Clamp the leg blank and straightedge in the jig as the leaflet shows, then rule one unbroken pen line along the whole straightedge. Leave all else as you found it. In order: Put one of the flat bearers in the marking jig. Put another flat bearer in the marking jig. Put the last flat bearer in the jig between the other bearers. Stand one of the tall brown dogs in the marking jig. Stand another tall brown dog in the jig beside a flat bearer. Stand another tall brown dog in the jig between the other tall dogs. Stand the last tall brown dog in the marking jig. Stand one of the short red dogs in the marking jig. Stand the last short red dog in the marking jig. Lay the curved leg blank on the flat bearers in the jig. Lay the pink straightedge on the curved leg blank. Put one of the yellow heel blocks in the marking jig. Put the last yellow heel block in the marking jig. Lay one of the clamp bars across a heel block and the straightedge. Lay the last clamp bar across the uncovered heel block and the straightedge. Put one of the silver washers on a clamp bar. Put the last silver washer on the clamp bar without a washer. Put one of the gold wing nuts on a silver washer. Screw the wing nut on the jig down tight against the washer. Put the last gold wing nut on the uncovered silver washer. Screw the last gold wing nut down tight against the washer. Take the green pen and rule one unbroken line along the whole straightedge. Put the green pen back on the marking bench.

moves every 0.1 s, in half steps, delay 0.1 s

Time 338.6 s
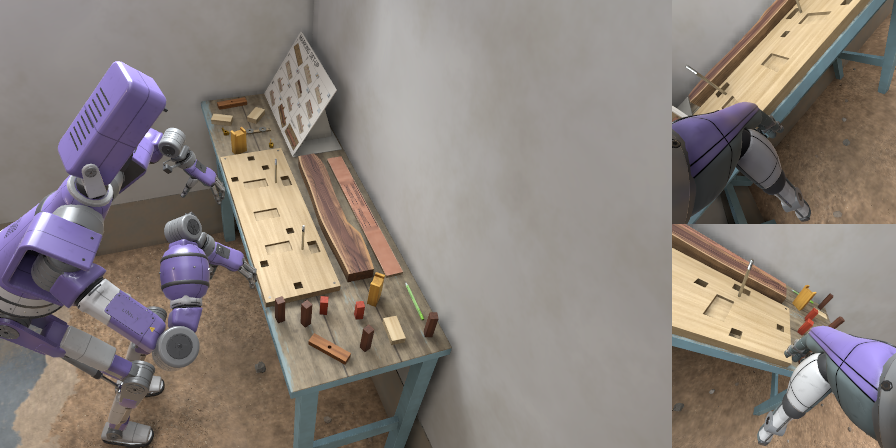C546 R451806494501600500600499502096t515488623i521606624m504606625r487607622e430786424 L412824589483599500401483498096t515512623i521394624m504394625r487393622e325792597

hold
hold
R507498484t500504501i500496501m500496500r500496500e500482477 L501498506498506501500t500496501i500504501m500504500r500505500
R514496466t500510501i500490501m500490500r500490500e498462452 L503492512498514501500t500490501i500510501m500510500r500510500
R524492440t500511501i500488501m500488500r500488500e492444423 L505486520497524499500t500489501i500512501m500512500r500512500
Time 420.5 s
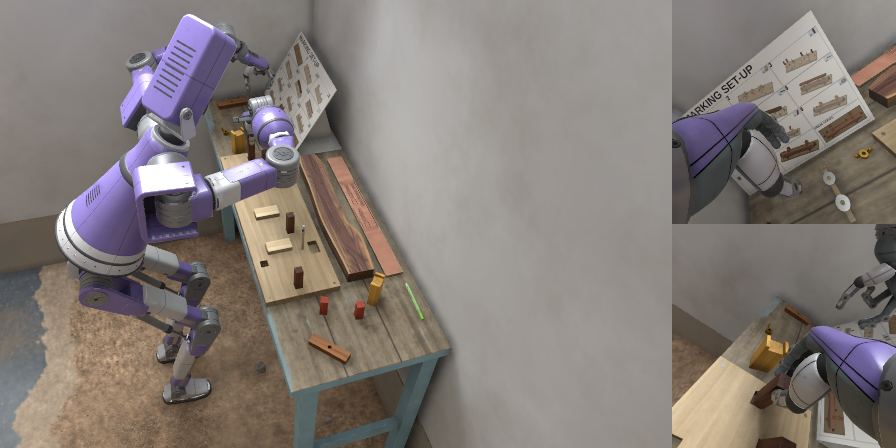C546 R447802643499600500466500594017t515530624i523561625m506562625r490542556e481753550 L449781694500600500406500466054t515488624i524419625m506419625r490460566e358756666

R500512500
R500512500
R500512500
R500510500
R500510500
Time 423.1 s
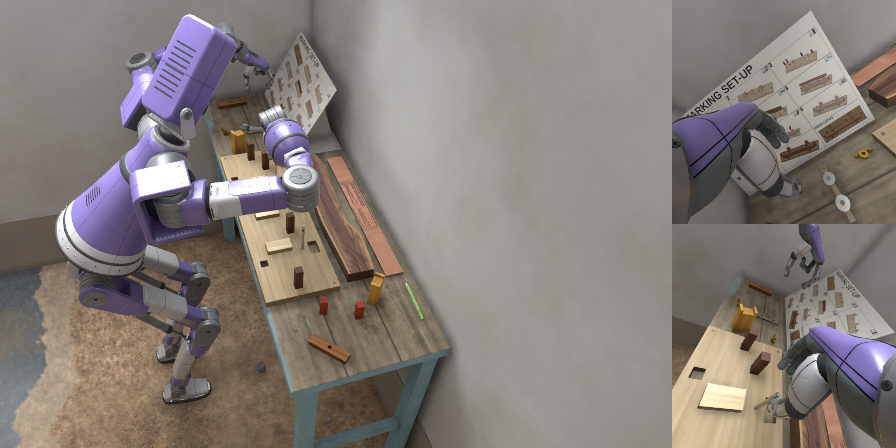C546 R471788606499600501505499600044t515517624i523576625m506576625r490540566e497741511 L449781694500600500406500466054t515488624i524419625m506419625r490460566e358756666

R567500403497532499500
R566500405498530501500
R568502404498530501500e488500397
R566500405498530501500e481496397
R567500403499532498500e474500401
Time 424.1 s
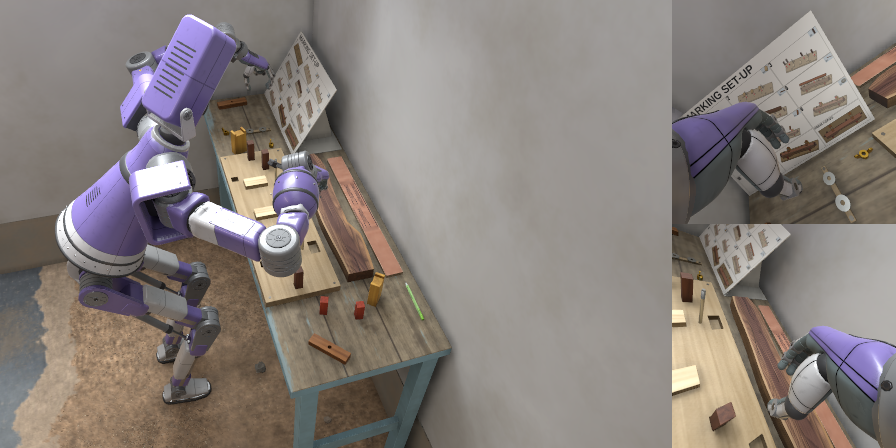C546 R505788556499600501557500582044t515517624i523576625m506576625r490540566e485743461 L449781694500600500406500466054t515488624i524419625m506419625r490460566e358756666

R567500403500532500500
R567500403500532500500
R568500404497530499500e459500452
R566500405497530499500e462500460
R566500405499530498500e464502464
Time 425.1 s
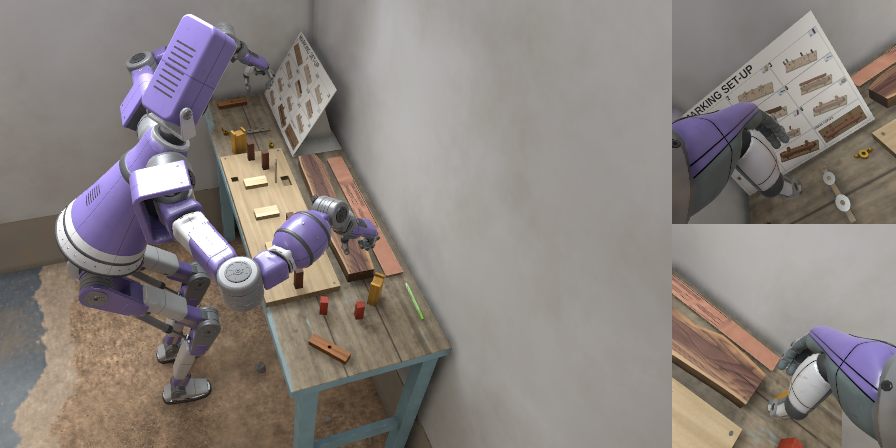C546 R539788506499600501592500540044t515517624i523576625m506576625r490540566e467745440 L449781694500600500406500466054t515488624i524419625m506419625r490460566e358756666

R558500415497528499500
R551502426497524499500
R539500445499518498500
R525498464500512500500
R512500481
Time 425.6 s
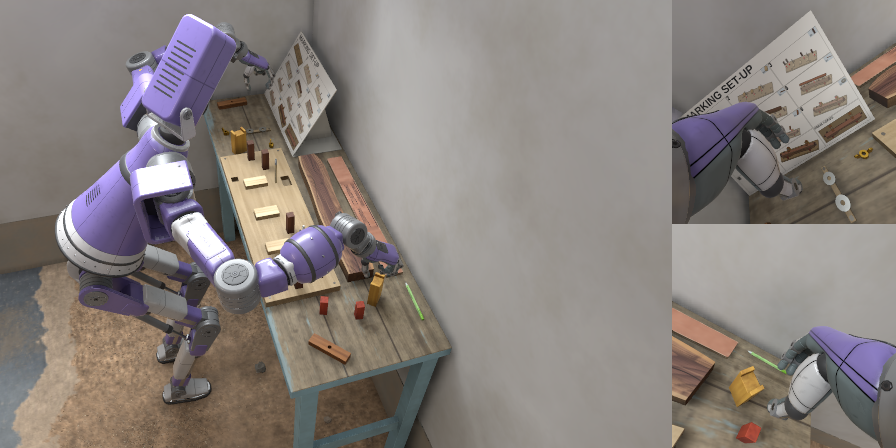C546 R551788489499600501598500522044t515517624i523576625m506576625r490540566e466746440 L449781694500600500406500466054t515488624i524419625m506419625r490460566e358756666

hold
R501500502499500498500
hold
R500500500
B499500500
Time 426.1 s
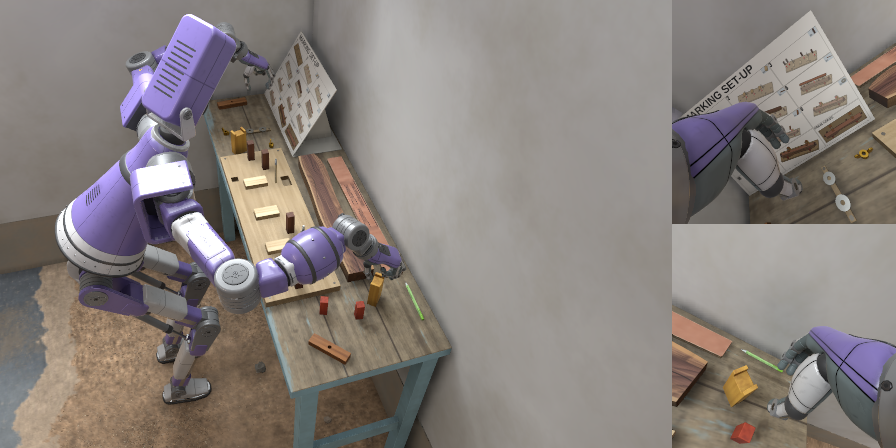C546 R552788488500600500598500521044t515517624i523576625m506576625r490540566e466746440 L449781694500600500406500466054t515488624i524419625m506419625r490460566e358756666

B491499500
B477498500
B467497500
L492496495 B467497499
B479498499
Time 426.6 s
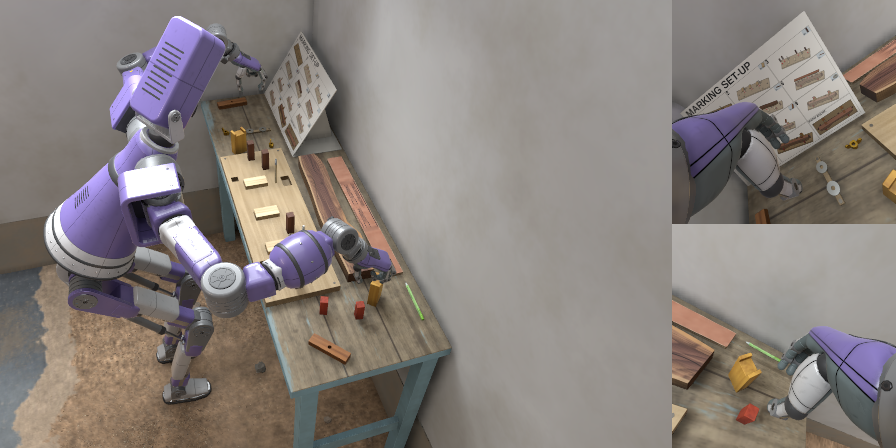C546 R541787483500600501598500521044t515517624i523576625m506576625r490540566e456746435 L438781689500600500406500466054t515488624i524419625m506419625r490460566e348756661

hold
hold
hold
hold
hold
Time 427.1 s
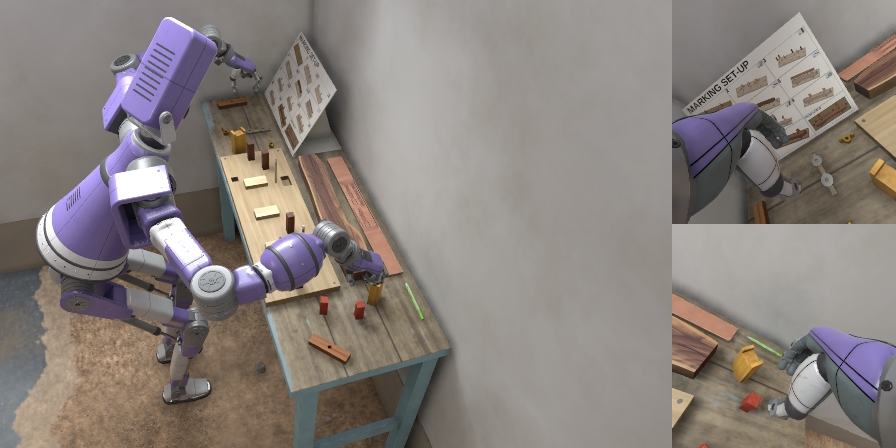C546 R540788482500600500598500521044t515517624i523576625m506576625r490540566e454746435 L437781688500600500406500466054t515488624i524419625m506419625r490460566e347756661

hold
hold
hold
hold
hold
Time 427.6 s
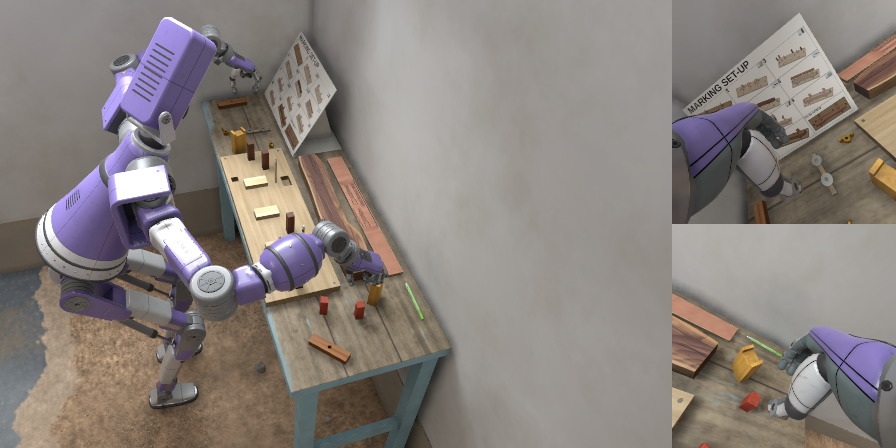C546 R540788482500600500598500521044t515517624i523576625m506576625r490540566e454746435 L437781688500600500406500466054t515488624i524419625m506419625r490460566e347756661

Le504514500
Le510522501
Le512530500
Le514528501
Le516530499
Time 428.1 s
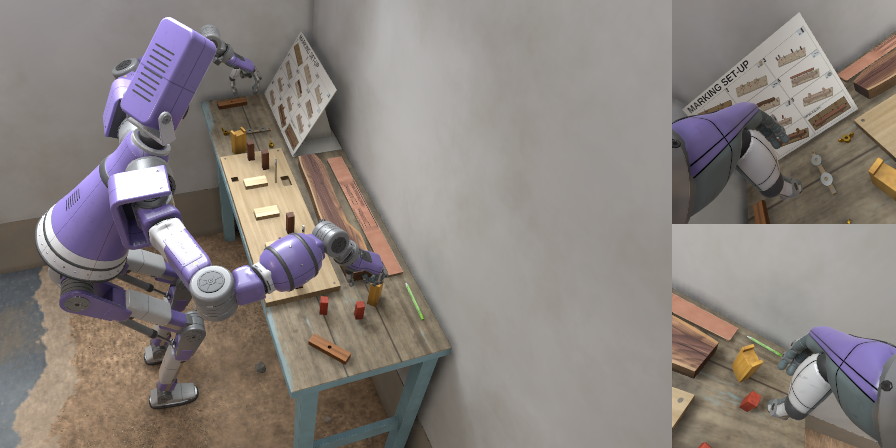C546 R540788482500600500598500521044t515517624i523576625m506576625r490540566e454746435 L437781688500600500406500466054t515488624i524419625m506419625r490460566e349761660

Le518536498
Le522538498
Le526542496
Le530544496
Le536548494
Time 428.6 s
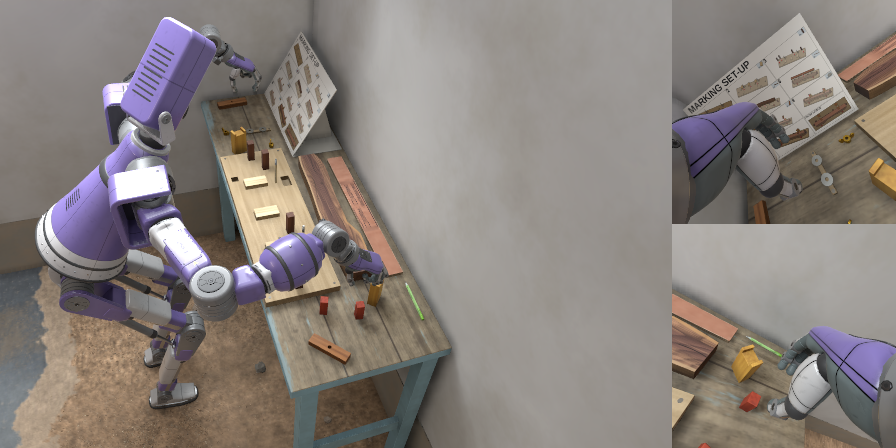C546 R540788482500600500598500521044t515517624i523576625m506576625r490540566e454746435 L437781688500600500406500466054t515488624i524419625m506419625r490460566e355772660

Le540548492
Le546546491
R500506500 L502500496t500504500i500496500m500496500e545542489
R500524500 L511500484t500509500i500490500m500490500e532524495
R501544502 L525500468t500514500i500486500m500486500
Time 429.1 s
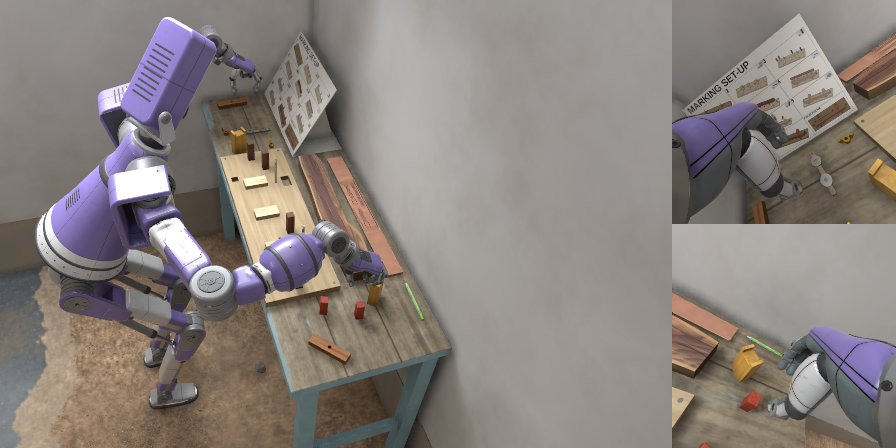C546 R540789482500600500598500521044t515517624i523576625m506576625r490540566e454746434 L438781687500600500406500466063t515492624i524414625m506414625r490460566e365782657

R501564502 L540500450t500515500i500485500m500485500
R502570503 L551498434
R501560502 L561500420t500505500
R501540502 L565500415498500501500e534484510
R500518500 L566500413e544478511
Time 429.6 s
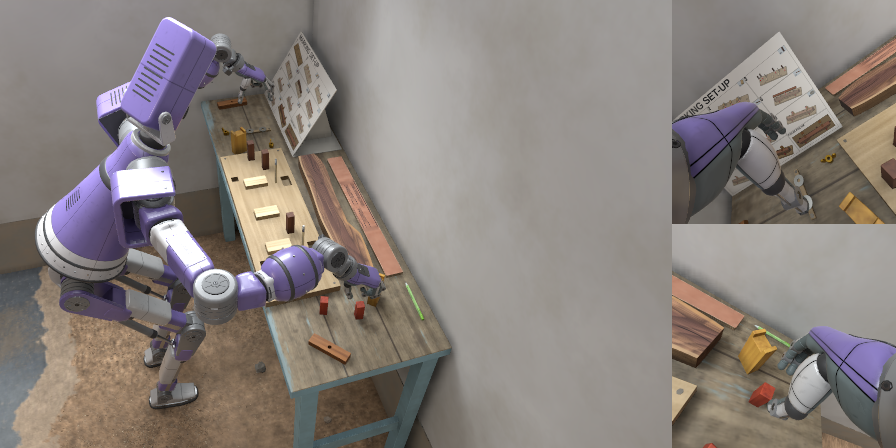C546 R540804483500600500598500521044t515517624i523576625m506576625r490540566e455750435 L451781669499600500406499466093t515508624i524399625m506399625r490460566e372780659

L567500410498500501500
R500500500 L568500412
L569500410e578494494
L569500410e579488491
L567500410498500501500e580484489
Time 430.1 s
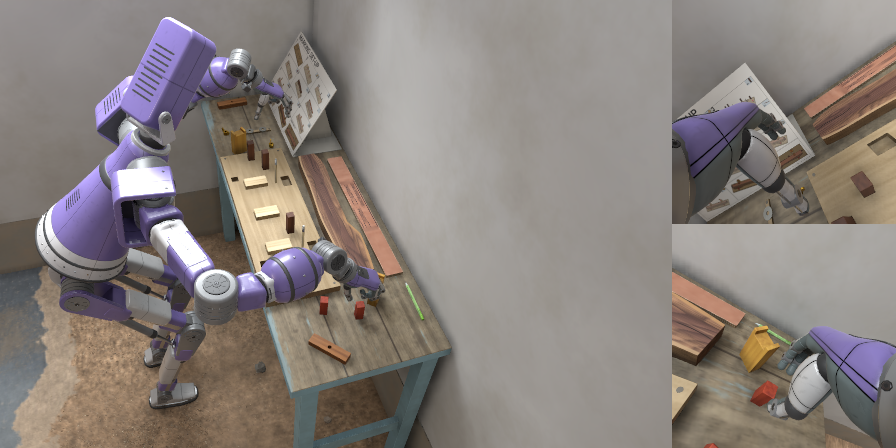C546 R540805483500600500598500521044t515517624i523576625m506576625r490540566e455750435 L468781647498600500406498466093t515507624i524399625m506399625r490460566e390777658

L567500410e582480485
L569500410e585482478
L568502412e584482472
L568502412
L567500414498500501500
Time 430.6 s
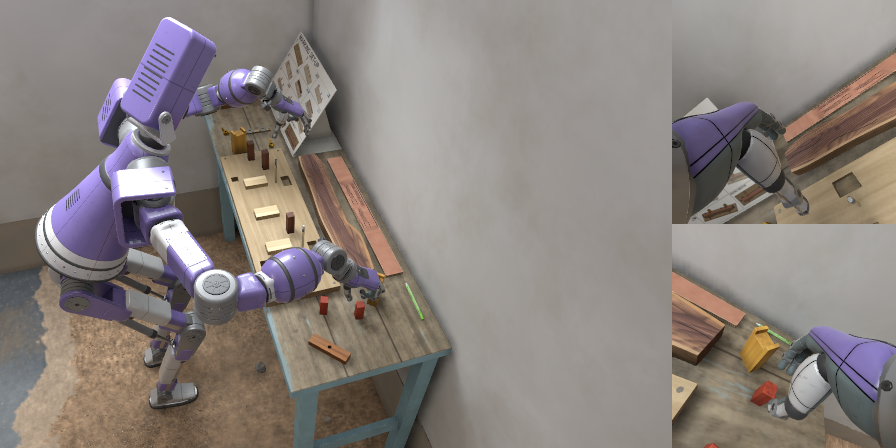C546 R540805483500600500598500521044t515517624i523576625m506576625r490540566e455750435 L486781623497600499406497466093t515507624i524399625m506399625r490460566e412773652

L568500412
L566502413
L566506413500500500500
L566512413e564484440
L566522413e557484439
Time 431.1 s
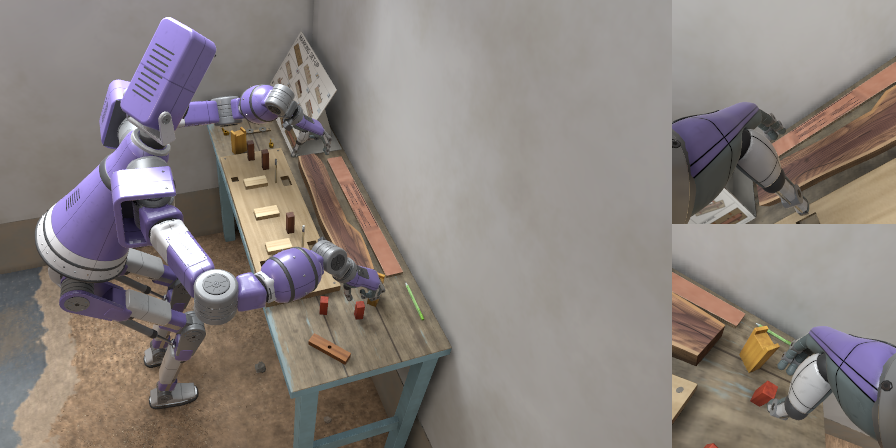C546 R540805483500600500598500521044t515517624i523576625m506576625r490540566e455750435 L503783600495600499406495466093t515507624i524399625m506399625r490460566e432771635

L563534419e547496438
L558548422e538508437
L551568431498500501500e528506450
L539578448e514510466
L527584467e503522477
